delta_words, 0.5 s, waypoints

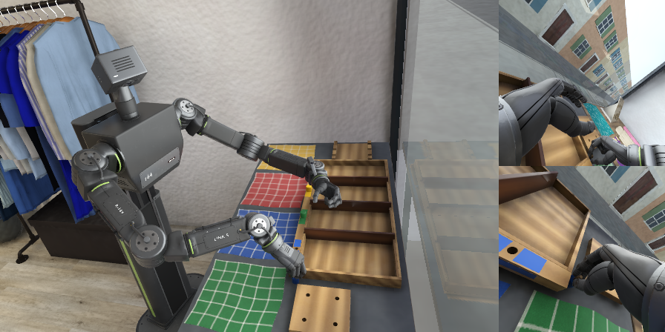R 14 806 740, -1 100 0, 90 0 -43, 2, tips 13 31 104, 20 45 105, 5 47 105, -8 35 51, -18 34 46. L 133 673 897, -50 0 -86, -86 0 50, 36, tips 13 -15 104, 20 -64 105, 5 -64 105, -8 -34 56, -18 -33 51. Base. Camera 844, -7 49 87, 99 15 0

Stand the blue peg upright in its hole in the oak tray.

R up 10 near 1 tipright 1 close 2t500503499i499499500m500498499r500500500l500500500 L right 0 cw 1 close 1t500500500i500500500m500499500r500499500l500500500 B500500500
